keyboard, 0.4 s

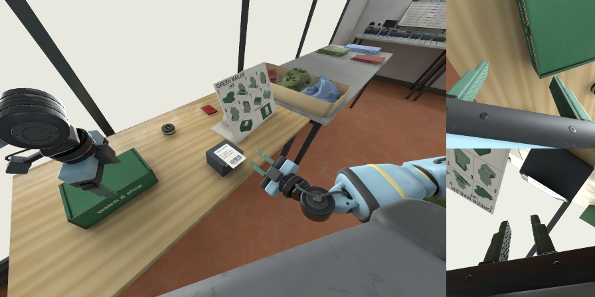R 113 388 327, -55 15 82, -55 68 -49, 30. L -296 336 225, -5 99 16, -27 -17 95, 90. Base. Head -15 46. Camera 529, 0 72 70, 100 0 0

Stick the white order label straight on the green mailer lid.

R> a5 f4 s1 i4 q7 l14 z7
